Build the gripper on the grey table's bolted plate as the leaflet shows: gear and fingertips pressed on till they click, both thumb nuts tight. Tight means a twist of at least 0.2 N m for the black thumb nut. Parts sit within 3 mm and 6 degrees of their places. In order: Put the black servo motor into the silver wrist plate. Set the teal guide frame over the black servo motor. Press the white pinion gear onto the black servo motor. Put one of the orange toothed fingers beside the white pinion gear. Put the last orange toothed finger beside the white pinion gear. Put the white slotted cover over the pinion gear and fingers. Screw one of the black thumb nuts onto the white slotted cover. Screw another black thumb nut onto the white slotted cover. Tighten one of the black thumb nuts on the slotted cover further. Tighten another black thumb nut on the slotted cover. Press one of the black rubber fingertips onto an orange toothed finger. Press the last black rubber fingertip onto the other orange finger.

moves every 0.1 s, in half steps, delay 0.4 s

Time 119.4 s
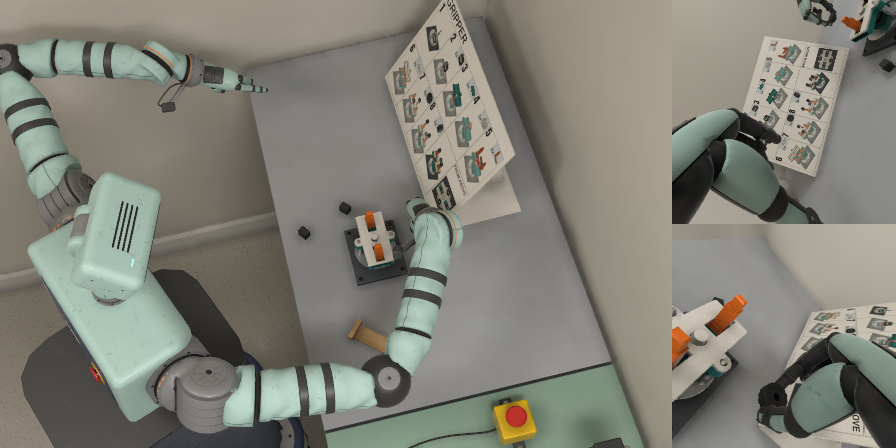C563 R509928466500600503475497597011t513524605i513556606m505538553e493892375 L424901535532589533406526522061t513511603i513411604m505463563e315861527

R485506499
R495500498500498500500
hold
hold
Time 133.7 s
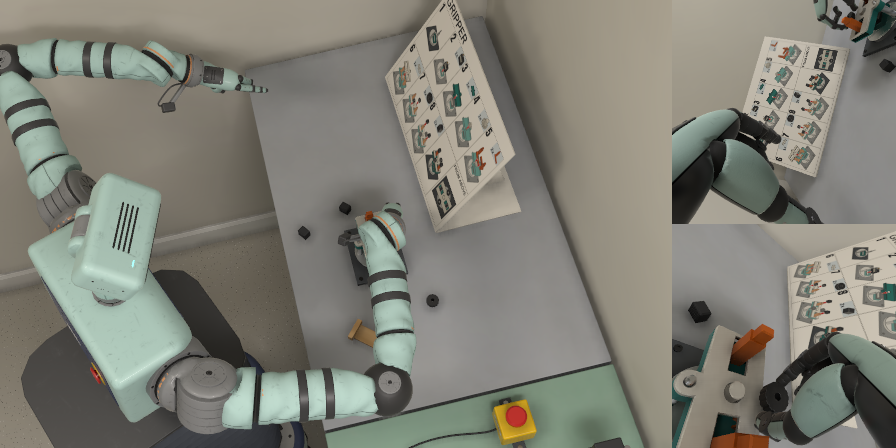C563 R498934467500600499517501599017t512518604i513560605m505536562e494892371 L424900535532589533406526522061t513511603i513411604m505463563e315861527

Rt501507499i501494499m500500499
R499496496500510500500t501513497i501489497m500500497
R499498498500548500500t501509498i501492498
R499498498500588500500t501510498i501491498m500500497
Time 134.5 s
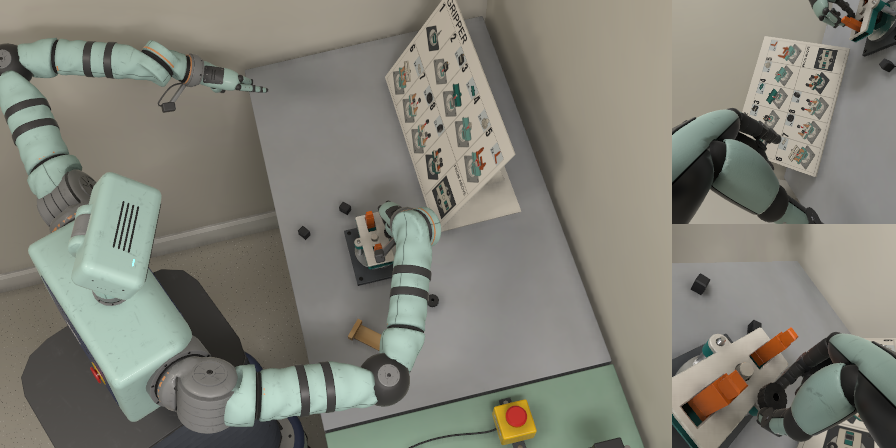C563 R498934467500600499469501595011t512522604i513555605m506536559e493894375 L424901535532589533406526522061t513511603i513411604m505463563e315861527

R500498500500610500500t504517494i502483494m500500497
R500498500499610498500t505517495
R500496500499610498500i502484495m500501498
R500496500497602499500t504513496i502488496
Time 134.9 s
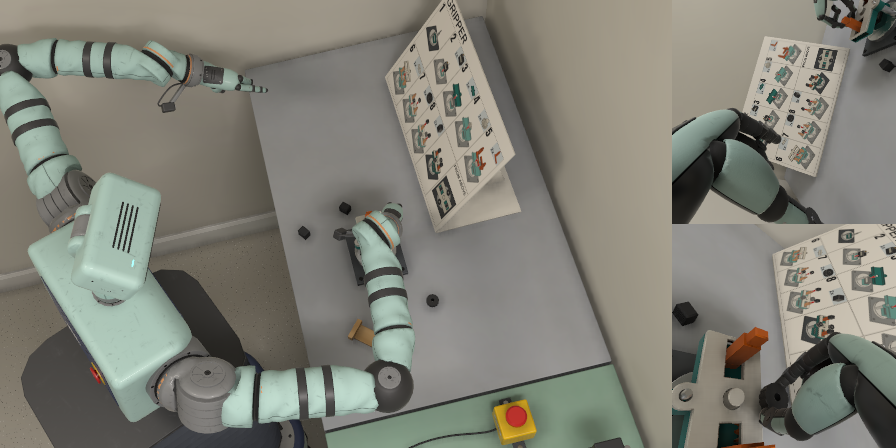C563 R498934467500600499548501588010t511523604i513555605m506536556e494888372 L424901535532589533406526522061t513511603i513411604m505463563e315861527

R499496498497562499500t502505499i501496499m500500501
Rt502500500i500501500
Rt502499500i499502500
Rt503498500i500502500
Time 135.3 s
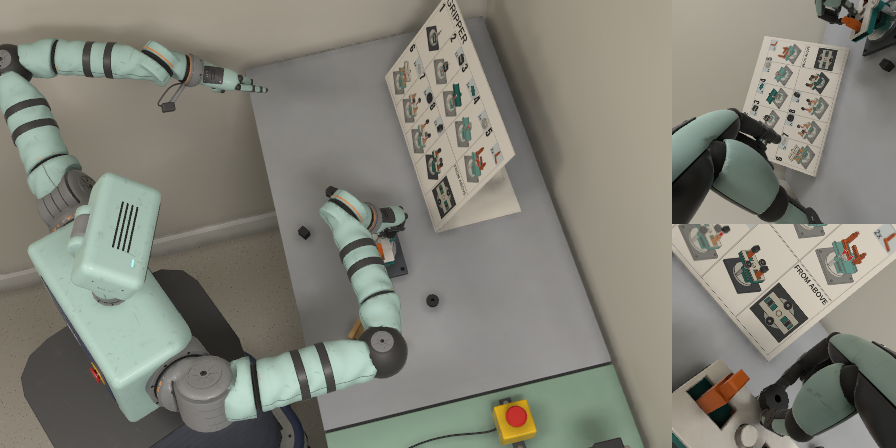C563 R498934467499600501599501513010t509523604i513554605m506537553e490882392 L424901535532589533406526522061t513511603i513411604m505463563e315861527

Rt502498500i500502500
R499498496499498498500i500502500
hold
Rt502499500i500501500m500500504
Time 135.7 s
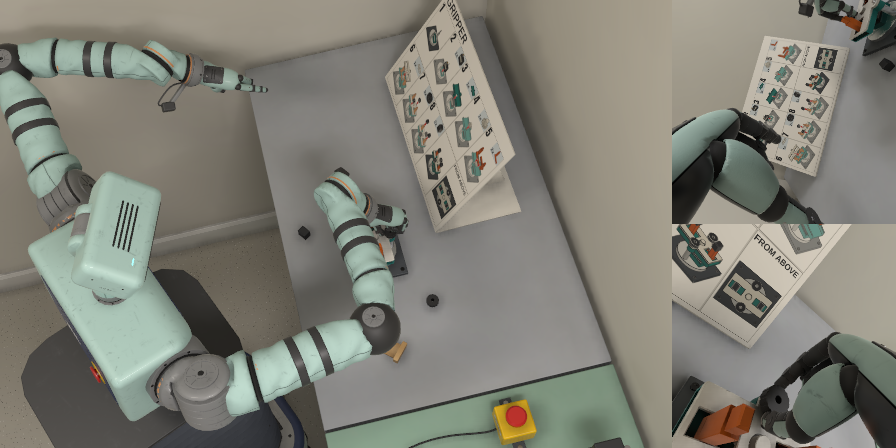C563 R498934467500600501600500495012t508521604i513556605m506537554e489881395 L424901536532589533406526522061t513511603i513411604m505463563e315861527

Ri500502500m500500505
Rt502499501m500500505
Rm500500504
Rm500500503
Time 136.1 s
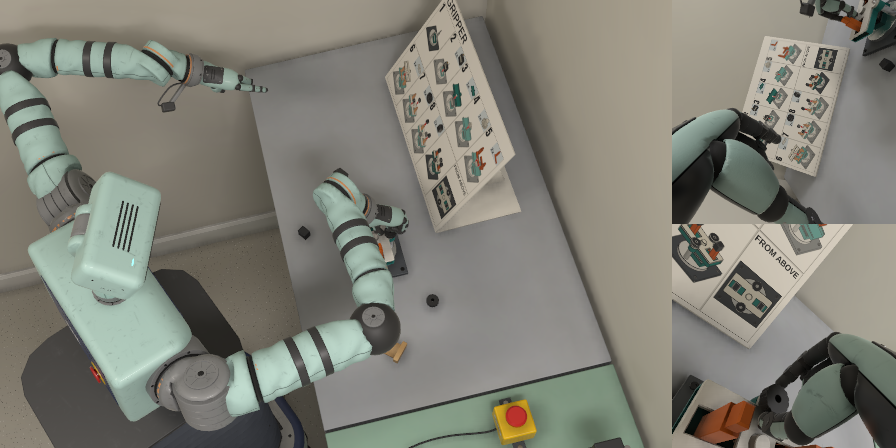C563 R498934467501600500600499496015t510520604i513558605m506537554e489881395 L424901536532589533406526522061t513511603i513411604m505463563e315861527

hold
hold
hold
hold
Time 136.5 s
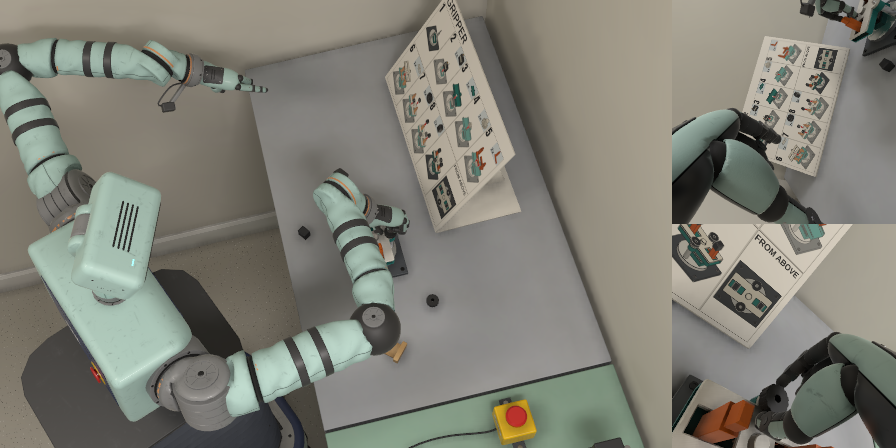C563 R498934467501600500600499496017t512519604i513560605m506536560e489881395 L424901535532589533406526522061t513511603i513411604m505463563e315861527

Rm500500501
hold
hold
hold
